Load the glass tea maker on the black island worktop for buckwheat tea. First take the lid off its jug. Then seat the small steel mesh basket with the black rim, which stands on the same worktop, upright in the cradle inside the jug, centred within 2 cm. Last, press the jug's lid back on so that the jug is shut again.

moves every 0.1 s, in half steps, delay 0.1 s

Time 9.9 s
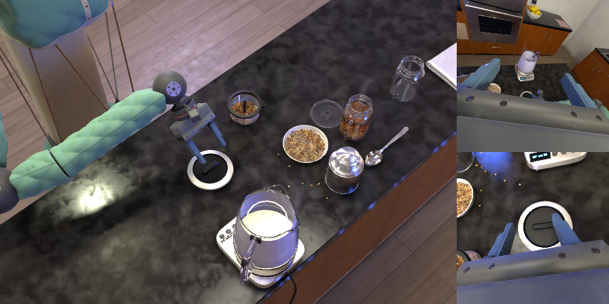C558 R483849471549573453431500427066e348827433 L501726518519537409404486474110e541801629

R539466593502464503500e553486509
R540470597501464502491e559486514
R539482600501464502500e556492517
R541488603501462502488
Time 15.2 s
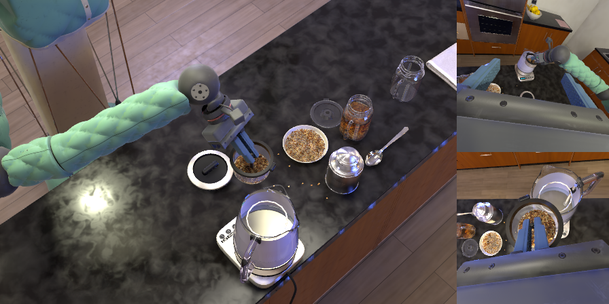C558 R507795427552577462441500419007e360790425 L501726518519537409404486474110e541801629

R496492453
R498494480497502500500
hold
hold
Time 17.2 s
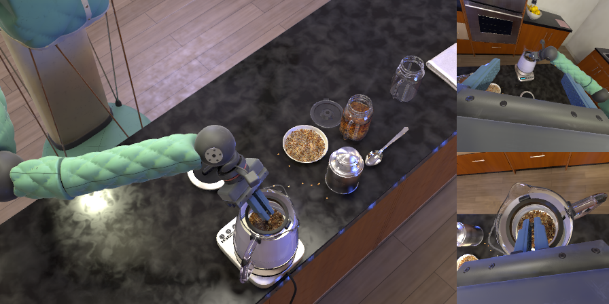C558 R515816404552576460439500420007e362799427 L501726518519537409404486474110e541801629

hold
R497498502
hold
R497498500500500500519
R497498500
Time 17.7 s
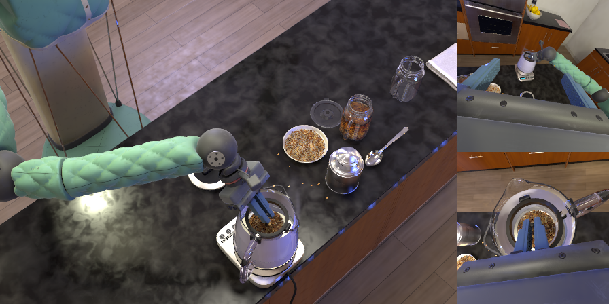C558 R515818404551577461439500420007e362798427 L501726518519537409404487474110e541801629

hold
hold
R497492502
R497478502
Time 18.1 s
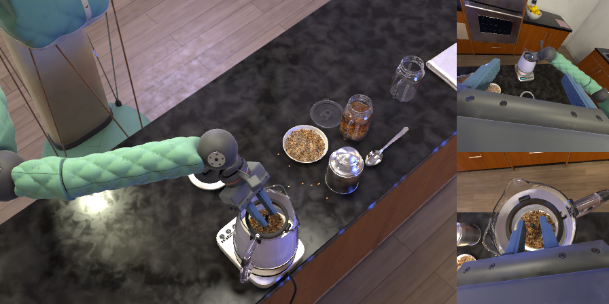C558 R515819404551577461439500420026e362798427 L501726518519537409404486474110e541801629

R495458503
R489440513
R481432528
R467448553
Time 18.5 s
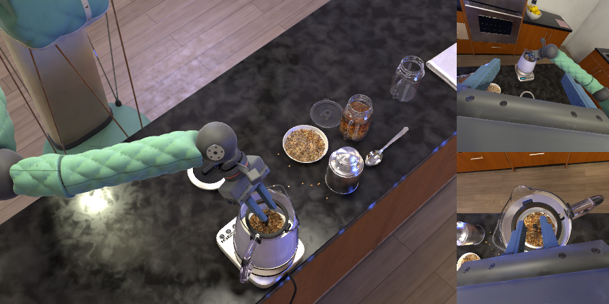C558 R515811405551577461439500420026e362795426 L501726518519537409404486474110e541801629

R455476574
R447498584500502500500
R445512585500504500500
R447522587500506500500
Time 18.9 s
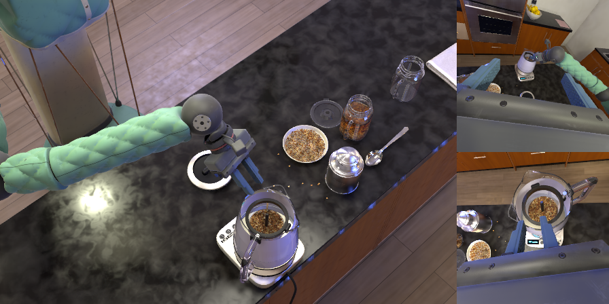C558 R507805419551576461439500421026e357794425 L501726518519537409404486474110e541801629

R449530583500508500500
R450534582501508502500
R450540582501508502500
R451546579500508500500
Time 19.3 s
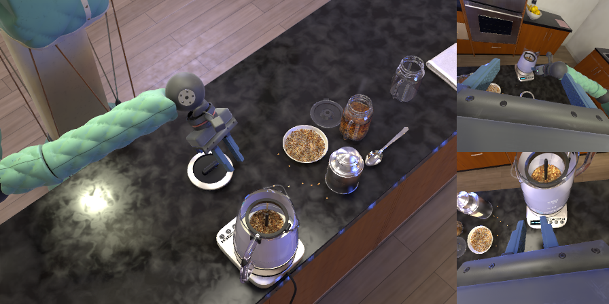C558 R496811437549576458435500424026e352800424 L501726518519537409404486474110e541801629

R453552575500508500536
R457556570503510500500e498538511
R457564567503510500530
R461570559500508500500
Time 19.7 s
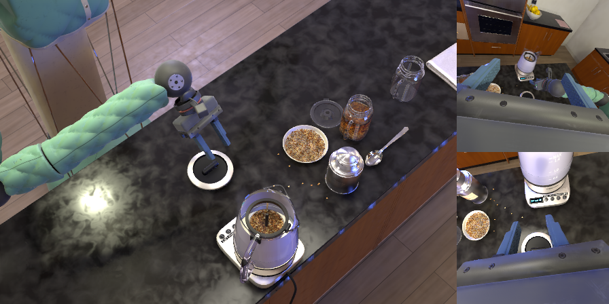C558 R486822454546576455430500428056e350808426 L501726518519537409404486474110e541801629

R467578553500508500500
R475578540500506500500
R479578529500504500500
R487562516
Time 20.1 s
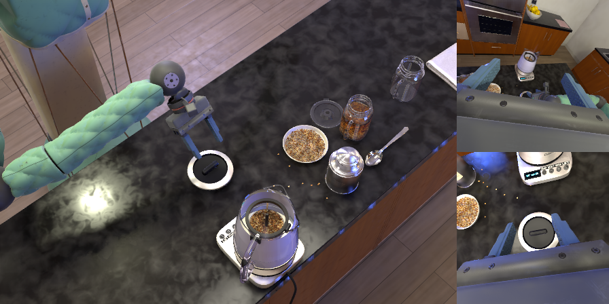C558 R480839465544576452426500433064e348819430 L501726518519537409404486474110e541801629

R493540507
R496518501
hold
hold
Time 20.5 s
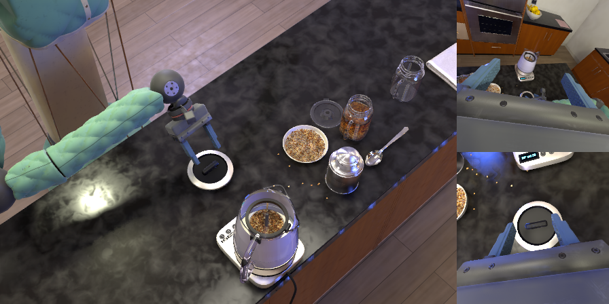C558 R478849467543576452426500433064e346824432 L501726518519537409404486474110e541801629

hold
R500514497
R504534492500502500500
R505546489e503514508
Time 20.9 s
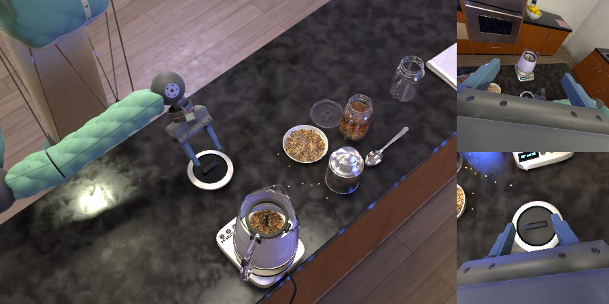C558 R479851466543576452425500433064e346825432 L501726518519537409404486474110e541801629

R505546489
R501538494500500500500
R499528498
R498514501
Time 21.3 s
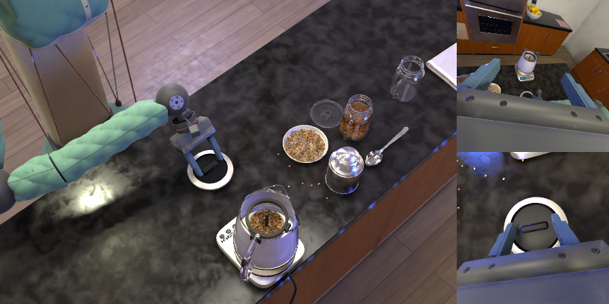C558 R480861465542577452425500434064e345828433 L501726518519537409404486474110e541801629

hold
hold
R497498500500500500460
R497498500500500500460
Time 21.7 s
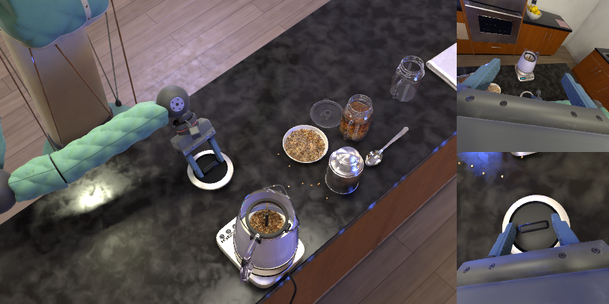C558 R480862465543577452425500434064e345829434 L501726518519537409404486474110e541801629

R496496501500500500460
R496496501500500500490
R498496501500500500490
R498496501500500500490
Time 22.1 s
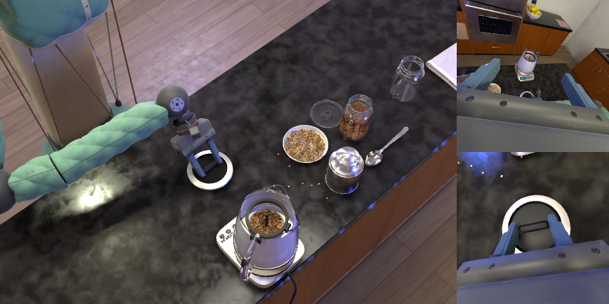C558 R480863465542577452425500434053e345829434 L501726518519537409404486474110e541801629

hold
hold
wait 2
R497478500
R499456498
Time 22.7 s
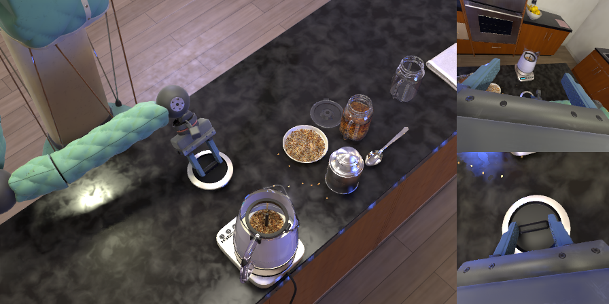C558 R480862465542577452425500434053e345829434 L501726518519537409404486474110e541801629

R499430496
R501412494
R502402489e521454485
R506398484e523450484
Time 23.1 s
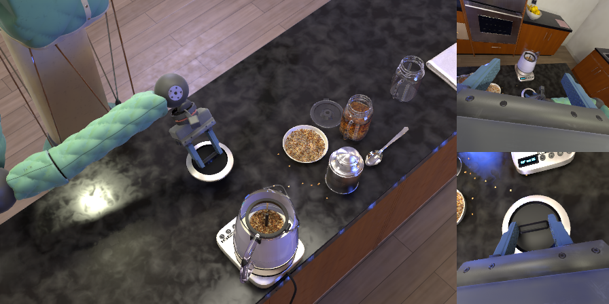C558 R481847464542577452425500434053e347823431 L501726518519537409404486474110e541801629

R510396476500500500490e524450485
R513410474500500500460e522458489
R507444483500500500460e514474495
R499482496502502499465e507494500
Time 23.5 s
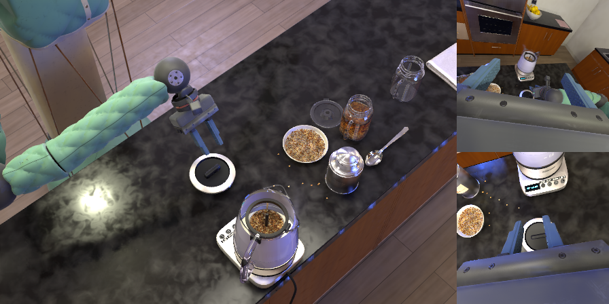C558 R484827458542577452425500434024e351812428 L501726518519537409404486474110e541801629

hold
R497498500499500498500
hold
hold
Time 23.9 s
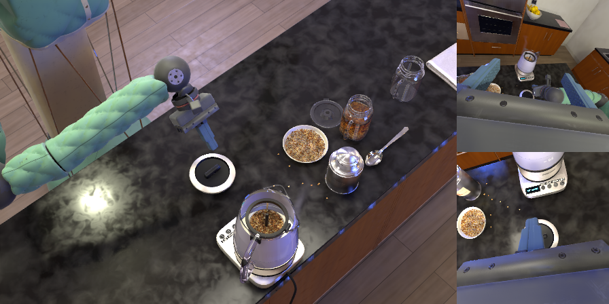C558 R484827458543576452425500434000e351811427 L501726518519537409404486474110e541801629

R493512505500500500511
R491528509500500500534
R488550514
R486562518500500500540
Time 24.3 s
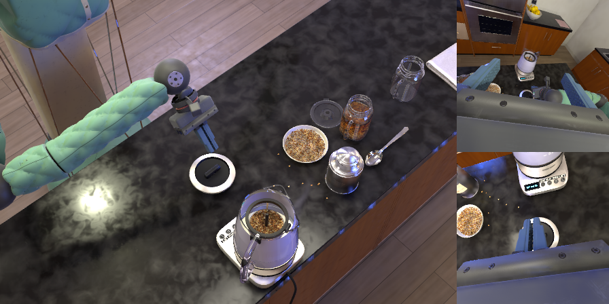C558 R483831459542577452425500434015e350813428 L501726518519537409404486474110e541801629

R484572519500498500530
R486566518500498500520
R488550514
R491532509
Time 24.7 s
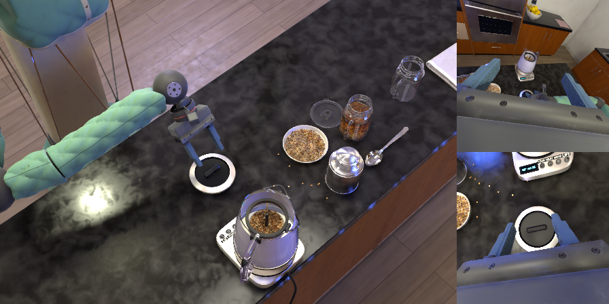C558 R480846463543577452425500434064e347821430 L501726518519537409404487474110e541801629

R493514505
hold
hold
hold
R502514496
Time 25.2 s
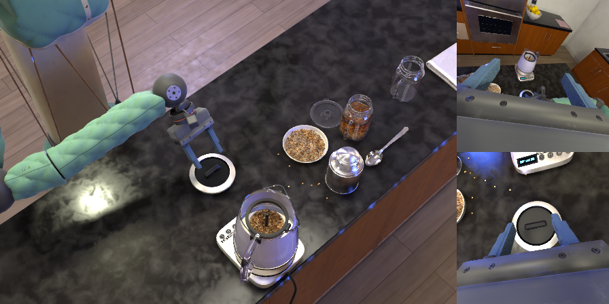C558 R480849464543577452425500434064e346823431 L501726518519537409404486474110e541801629

R504534492
R506544491e500516507
R506546491e503514508
R502540496
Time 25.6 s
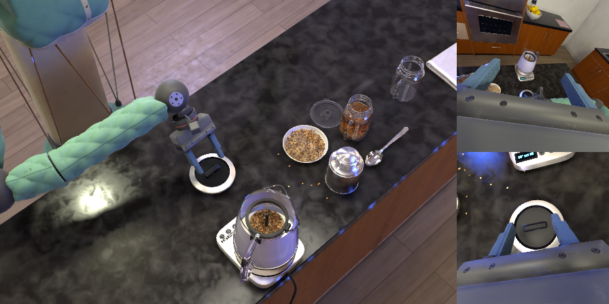C558 R481855462543577452425500434064e346825432 L501726518519537409404486474110e541801629

R499528498
R497514500
hold
hold
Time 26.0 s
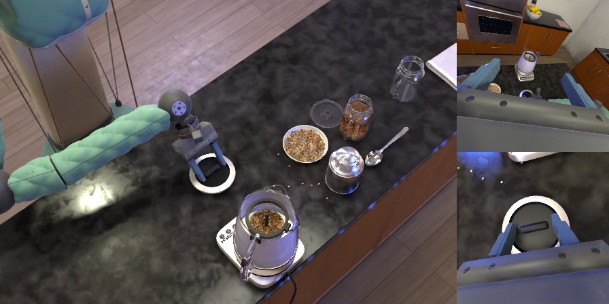C558 R482862462543577452425500434064e345828433 L501726518519537409404486474110e541801629

R498496501499500498460
R497496500499500498460
R496498501500500500460
R496498501500500500460
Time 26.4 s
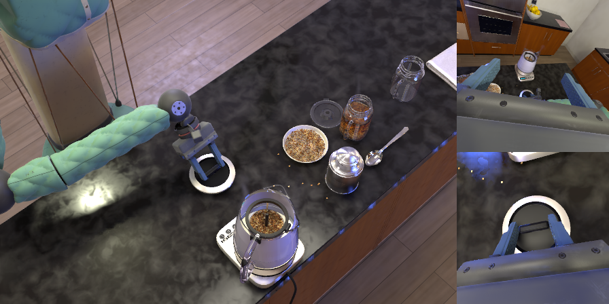C558 R482862462543576452425500434053e345828433 L501726518519537409404486474110e541801629

R498498501500500500490
R498498501500500500490
R498498501500500500490
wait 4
R497480500
R497458500
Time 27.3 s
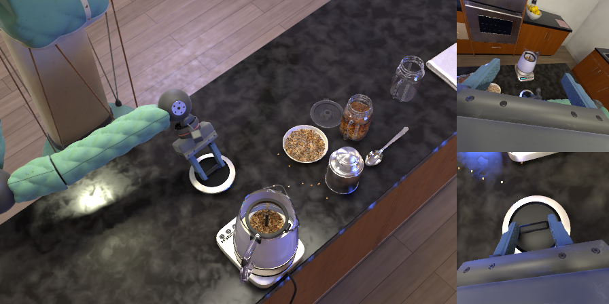C558 R482862462543576452425500434053e345828433 L501726518519537409404486474110e541801629

R498430497
R499412496
R501400492e521454485
R504396488e527448486
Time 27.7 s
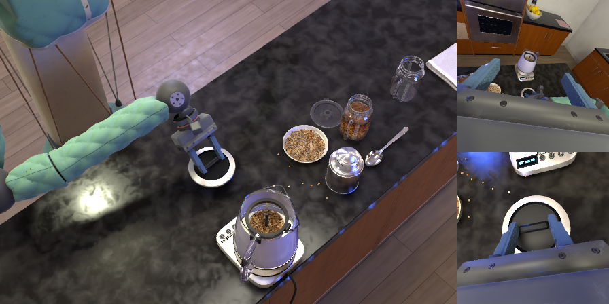C558 R482850461543576452425500434053e347823431 L501726518519537409404486474110e541801629

R507398483500502500500e525450487
R511398477
R514400468
R517408461
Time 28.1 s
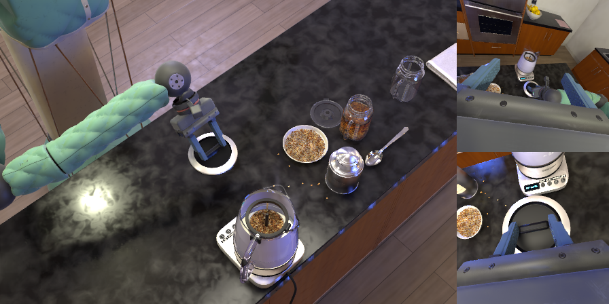C558 R484828457542576451425500434053e351812428 L501726518519537409404486474110e541801629

R522414452
R528418443
R533430432
R535444426500502500500
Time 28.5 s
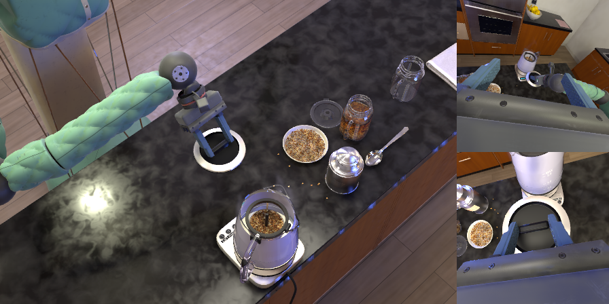C558 R489810447542577451425500434053e355802426 L501726518519537409404486474110e541801629

R538456419
R541466417
R540478418
R537490427
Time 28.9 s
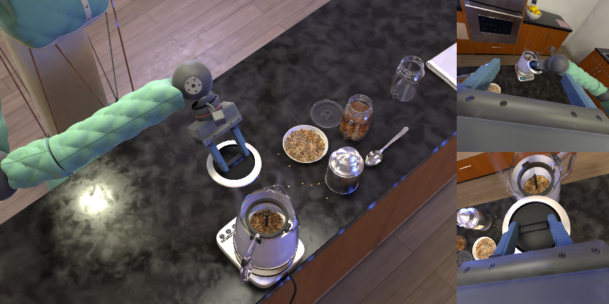C558 R499801430541577451424500435053e359795425 L501726518519537409404486474110e541801629

R527496444
R514496465
R506496484
hold
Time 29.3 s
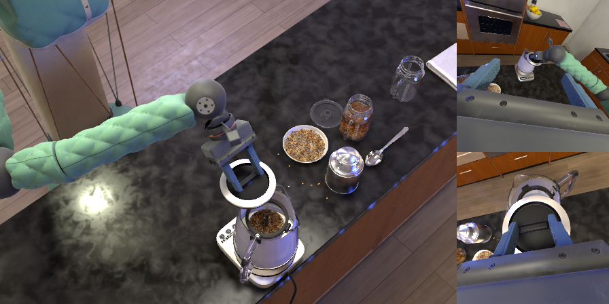C558 R505800417542577451424500435053e362793426 L501726518519537409404486474110e541801629

hold
R496498501
hold
hold
R506498488
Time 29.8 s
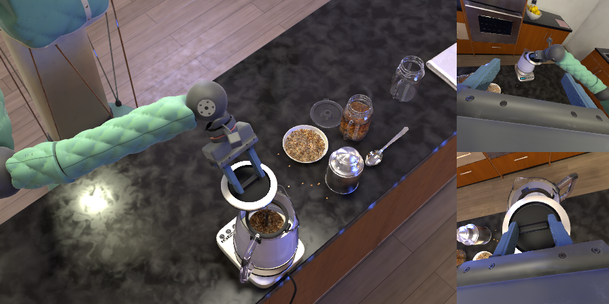C558 R506800417542577451424500435053e362793426 L501726518519537409404486474110e541801629

R516500474
R528502460
R532502452
R529504455
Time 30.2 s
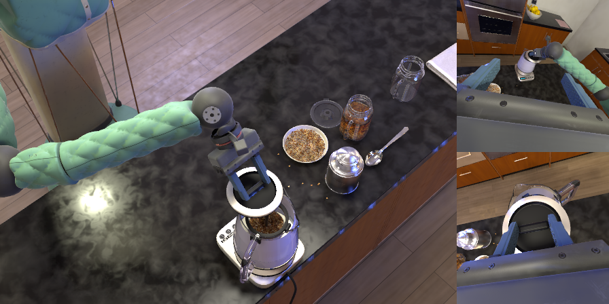C558 R510801411542577451424500435053e365792427 L501726518519537409404487474110e541801629

R523508464
R512512479
R501518492
R497522500
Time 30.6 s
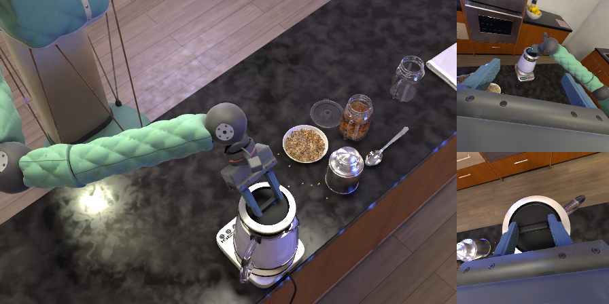C558 R516804403542577451424500435053e369791428 L501726518519537409404486474110e541801629

R496524501
R497522500
R497528500
R497528500
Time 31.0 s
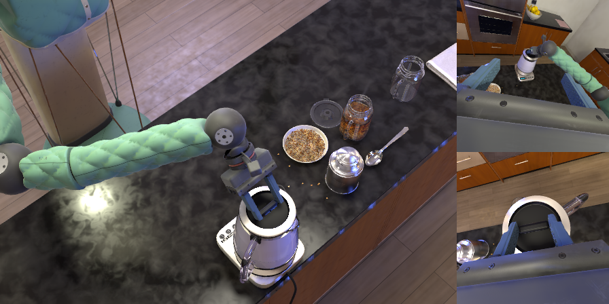C558 R516807403543576451424500435053e368794429 L501726519519536409404487474110e541801629

R497526500
R497512500
R497496500
R497492500
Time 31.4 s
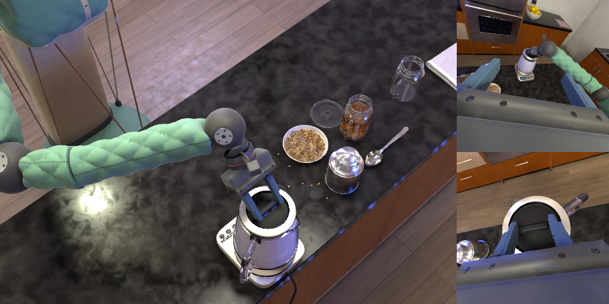C558 R516807403543575450424500435053e368794429 L501726518519537409404486474110e541801629

hold
hold
hold
R496492501500500500519
